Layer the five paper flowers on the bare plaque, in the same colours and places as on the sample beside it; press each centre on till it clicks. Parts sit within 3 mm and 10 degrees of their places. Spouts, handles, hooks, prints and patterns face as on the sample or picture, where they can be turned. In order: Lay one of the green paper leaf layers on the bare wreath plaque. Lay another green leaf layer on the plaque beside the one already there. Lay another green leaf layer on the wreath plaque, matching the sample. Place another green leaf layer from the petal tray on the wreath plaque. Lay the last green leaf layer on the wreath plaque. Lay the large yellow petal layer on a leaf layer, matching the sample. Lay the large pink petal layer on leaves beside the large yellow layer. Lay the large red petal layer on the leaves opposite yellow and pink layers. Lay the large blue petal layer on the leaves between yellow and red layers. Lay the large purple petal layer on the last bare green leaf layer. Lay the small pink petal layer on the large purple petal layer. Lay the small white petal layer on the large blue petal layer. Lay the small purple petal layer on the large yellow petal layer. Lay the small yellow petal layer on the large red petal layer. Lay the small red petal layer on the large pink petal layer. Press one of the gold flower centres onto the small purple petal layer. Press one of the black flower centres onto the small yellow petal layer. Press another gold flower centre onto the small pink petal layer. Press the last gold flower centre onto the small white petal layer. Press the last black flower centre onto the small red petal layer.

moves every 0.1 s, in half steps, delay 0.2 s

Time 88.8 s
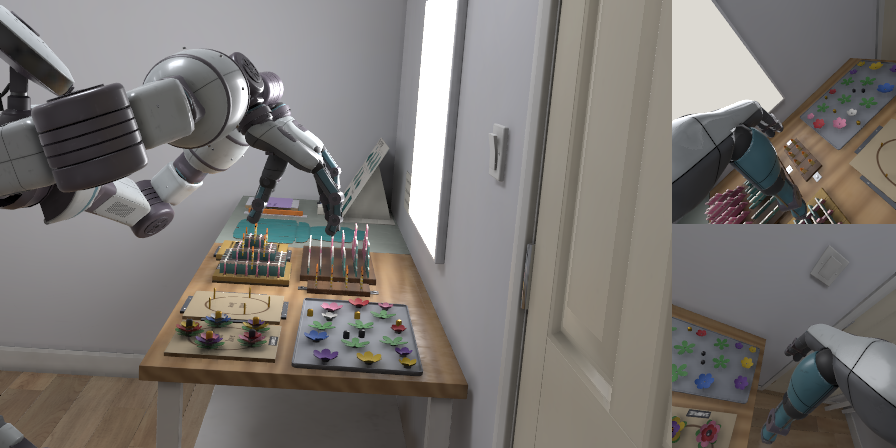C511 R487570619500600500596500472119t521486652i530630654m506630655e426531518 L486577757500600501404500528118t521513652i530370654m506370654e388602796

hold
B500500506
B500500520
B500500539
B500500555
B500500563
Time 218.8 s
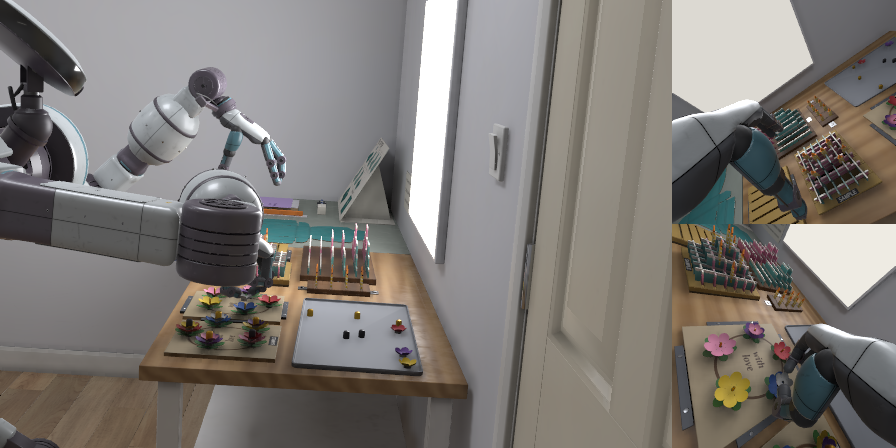C511 R463627690500600500576500565011t524534633i526578635m508554588e461570559 L452577794500600500400500504118t521514652i530370654m506370654e348602808

hold
hold
hold
R502500500502502500500
R504502500502504500500
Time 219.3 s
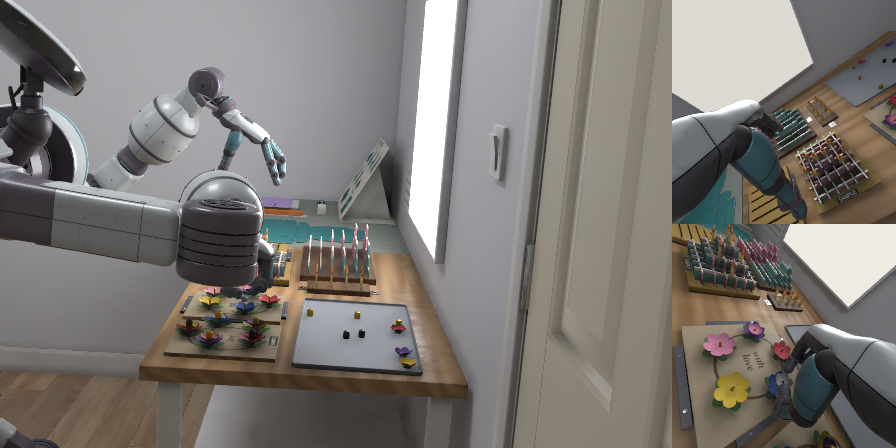C511 R463627691500600500576500565010t524535633i526577635m508554588e461570559 L452577794500600500400500504118t521514652i530370654m506370654e348602808

R504506500
R502508500
R500510500
R500508500
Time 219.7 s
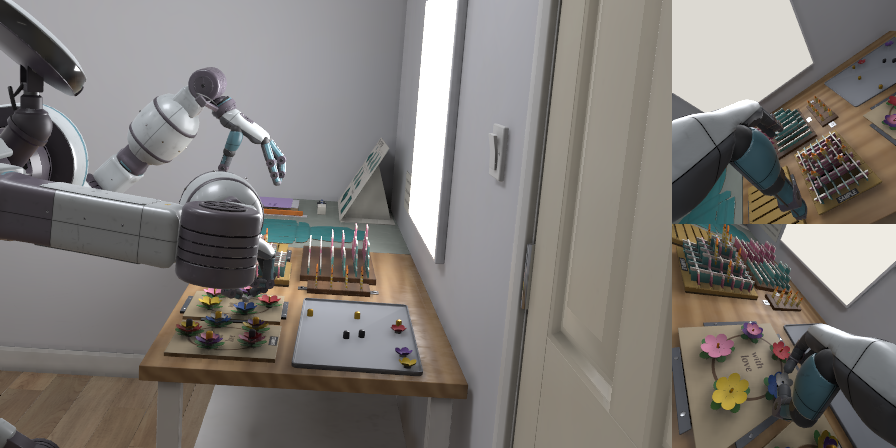C511 R464627691500600501577500563010t524535633i526577635m508554588e461571558 L452577794500600500400500504118t521514652i530370654m506370654e348602808

R500508500
R500508500
R500510500
R500508500
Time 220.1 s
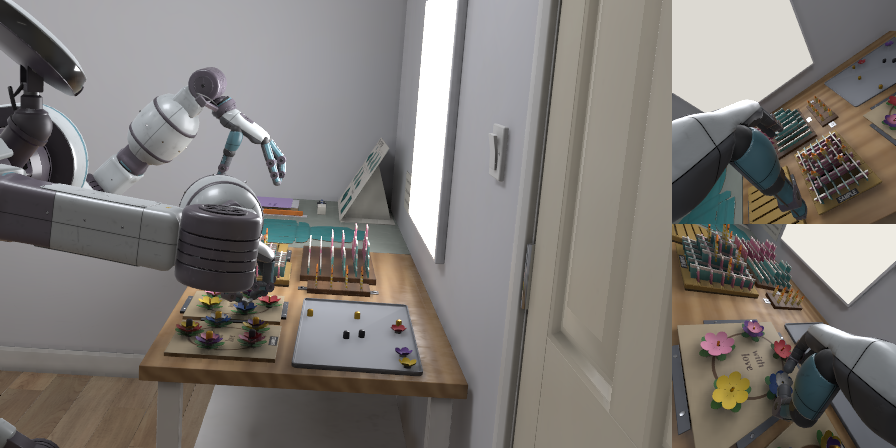C511 R464629691500600501577500563010t524535633i526577635m508554588e461572558 L452577794500600500400500504118t521514652i530370654m506370654e348602808

hold
Rt500501499i500499500
hold
hold
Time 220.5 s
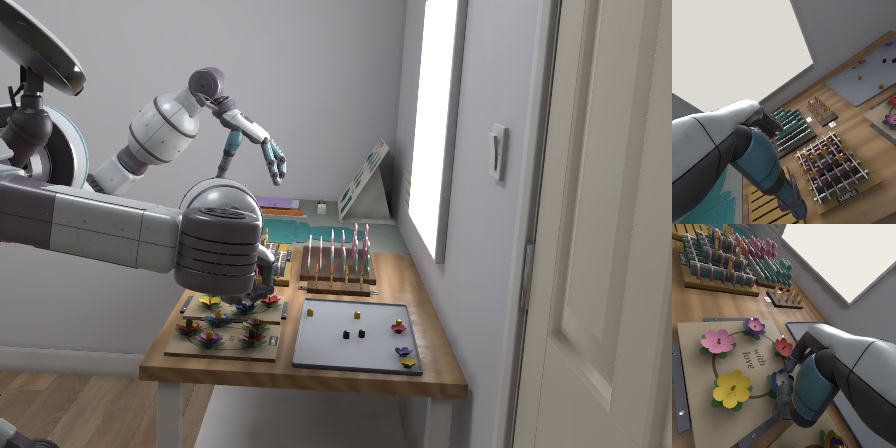C511 R464630691500600500577500563010t524535633i526577635m508554588e461573558 L452577794500600500400500504118t521514652i530370654m506370654e348602808

hold
Rt500500501i500500499
Rt500499501i500501500
Rt500498500
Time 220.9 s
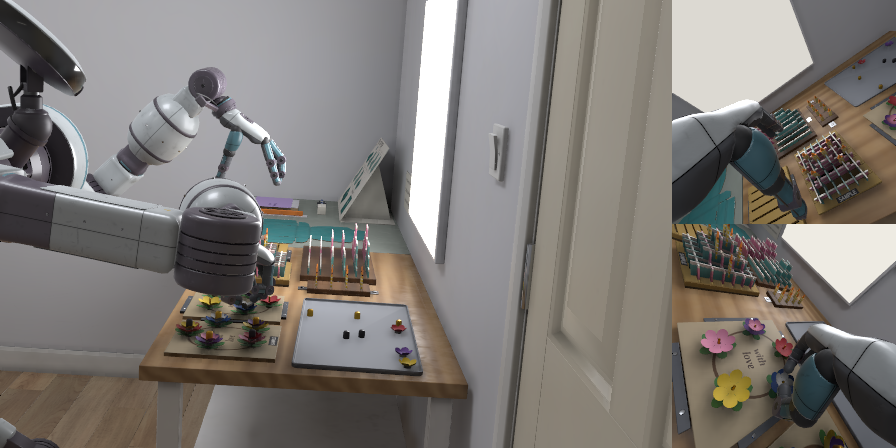C511 R464630691500600500577500563010t524535633i526577635m508554588e461573558 L452577794500600500400500504118t521514652i530370654m506370654e348602808

Ri500503500
Rt500495500i499507500m500500502
Rt500494500i499508500m500500503
Rt500496500i499506500m500500504
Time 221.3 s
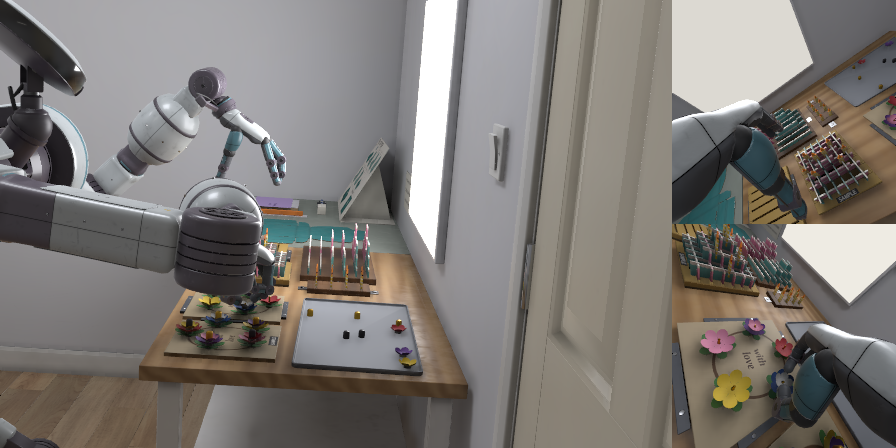C511 R464630691500600501577500563012t524533633i526579635m508554588e461573558 L452577794500600500400500504118t521514652i530370654m506370654e348602808

Rt500499500
Rt500501500
hold
hold
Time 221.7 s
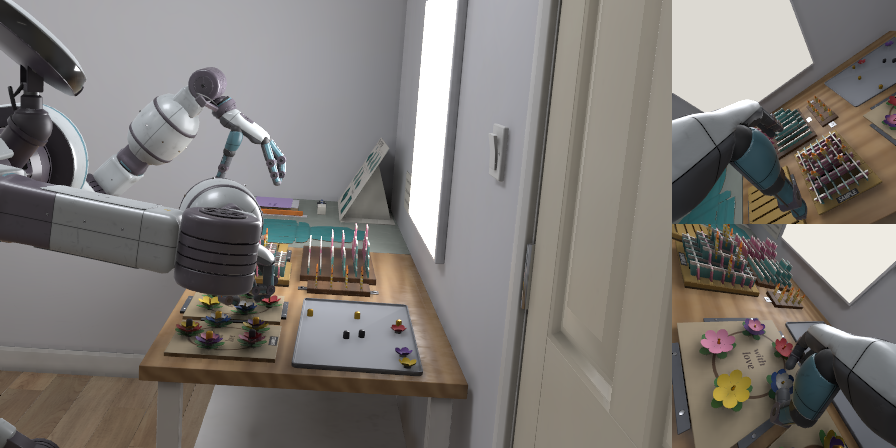C511 R464630691500600500577500563021t524529633i525587635m508554592e461573558 L452577794500600500400500504118t521514652i530370654m506370654e348602808

R500496500
R500490500
R504484498e500484500
R510480493500502500500e500476496
R529480482500508500500e497482486
R552486465500514500500e492492471
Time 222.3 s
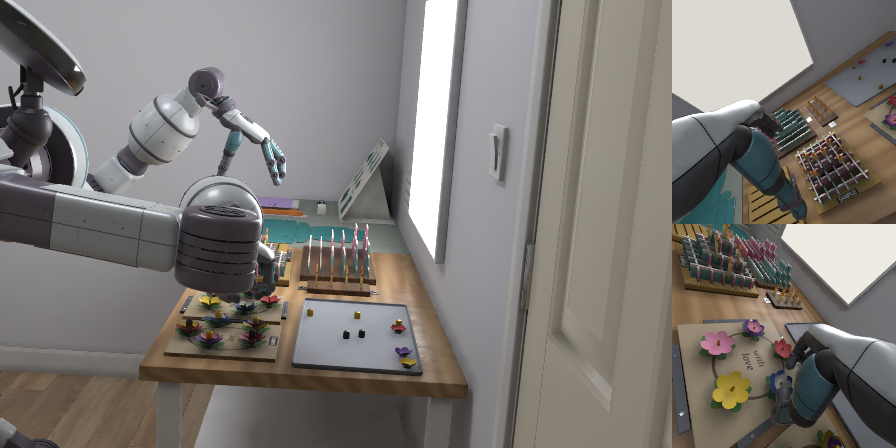C511 R464629690500600500577500563021t524529633i525587635m508554593e461572558 L452577794500600500400500504118t521514652i530370654m506370654e348602808

R575492453500520500500e488494461
R590498441500524500500e487494459
R596498440500526500500e486496461
R598498438500526500500e486496463
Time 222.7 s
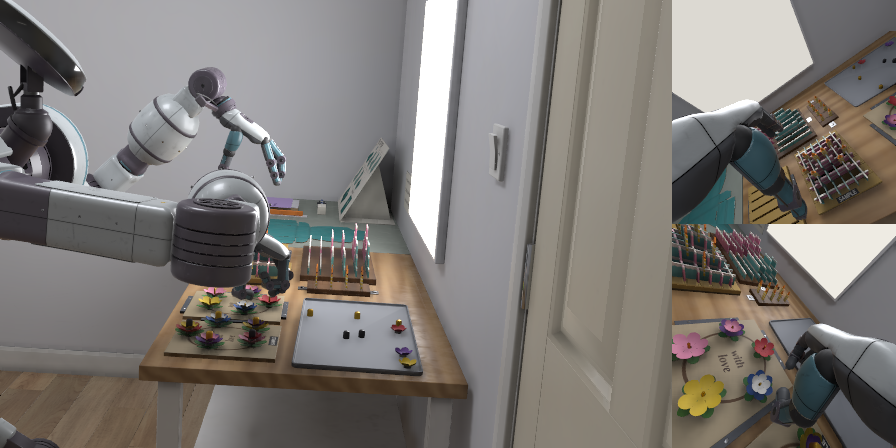C511 R473626684500600500583500557021t524529633i525587635m508554593e460569553 L452577794500600500400500504118t521514652i530370654m506370654e348603808

R598500438500526500500e486502465
R598500438500526498500e488500471
R598500438498526498500e490500473
R596500438498526498500e493496482
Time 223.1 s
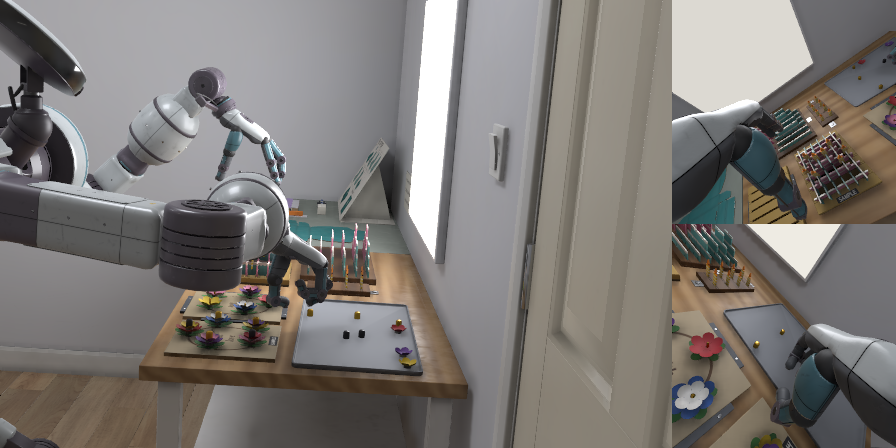C511 R493626672499600500591501541021t524529633i525587635m508554593e457568545 L452577794500600500400500504118t521514652i530370654m506370654e348603808

R596502440500526500500e495500488
R598500438500526498500e495496488
R598500438500526498500e497498492
R598500438498524498500e498498496
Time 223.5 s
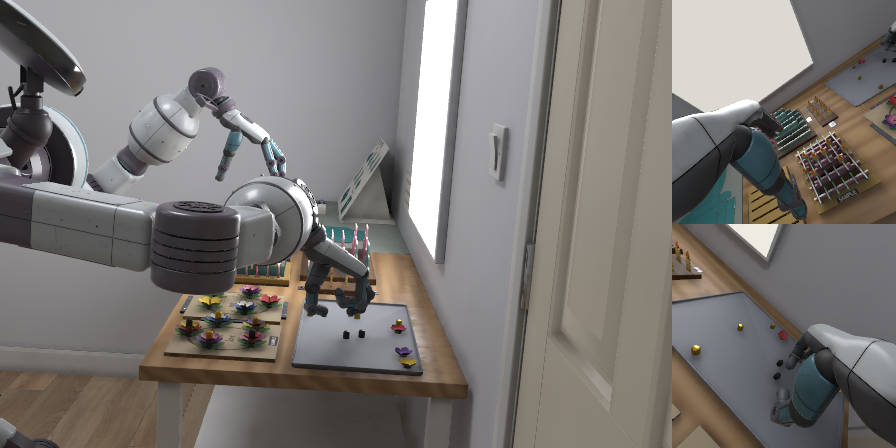C511 R512626659499600500597501524021t524529633i525587635m508554593e455568541 L452577794500600500400500504118t521514652i530370654m506370654e348603808

R592502444498524498500e502500504
R581506449500522498500e502502504
R560512462500516498500e502506504
R542518473500510498500e502508504
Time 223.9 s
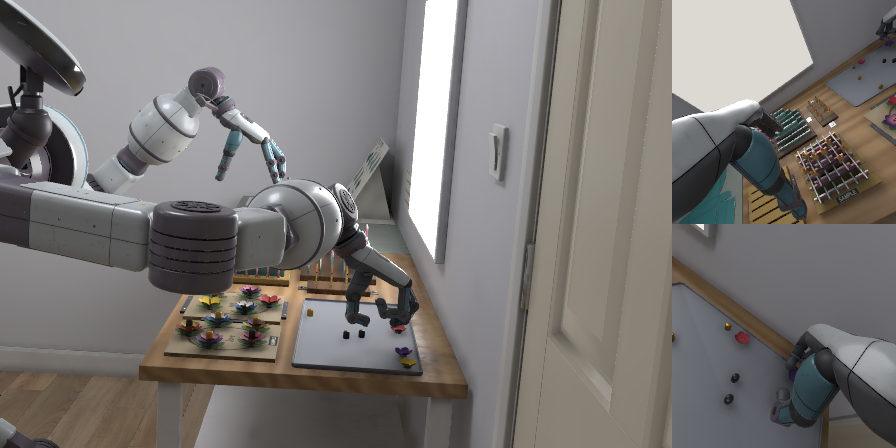C511 R532626647499600500600501506021t524529633i525587635m508554593e455568540 L452577794500600501400500504118t521514652i530370654m506370654e348602808

R523520487498506498500
R510520495
R502514498
R500510498
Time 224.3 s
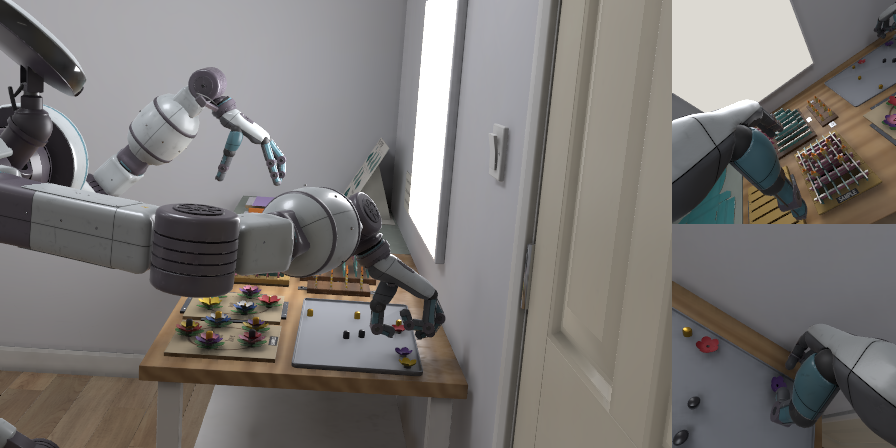C511 R542629640500600500600500497021t524529633i525587635m508554593e455569541 L452577794500600501400500504118t521514652i530370654m506370654e348603808

R500504500
hold
hold
hold
